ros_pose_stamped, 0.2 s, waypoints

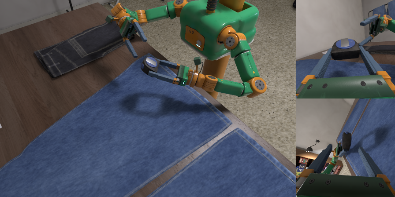R 451 0 939, 16 96 -22, 37 -27 -89, 80. L 454 106 908, 65 -73 19, -73 -68 -10, 78. Camera 859 661 1520, -36 -54 -76, -82 57 -2
right_pose: {position: {x: 0.4510, y: 0.0000, z: 0.9389}, orientation: {x: -0.775, y: -0.100, z: -0.182, w: 0.597}}
right_gripper: {position: 0.0800}
left_pose: {position: {x: 0.4542, y: 0.1058, z: 0.9076}, orientation: {x: 0.568, y: -0.290, z: 0.718, w: 0.280}}
left_gripper: {position: 0.0776}

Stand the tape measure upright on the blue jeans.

right_pose: {position: {x: 0.4526, y: 0.0103, z: 0.9357}, orientation: {x: -0.774, y: -0.104, z: -0.187, w: 0.596}}
right_gripper: {position: 0.0660}
left_pose: {position: {x: 0.4540, y: 0.1057, z: 0.9084}, orientation: {x: 0.569, y: -0.289, z: 0.718, w: 0.279}}
left_gripper: {position: 0.0676}
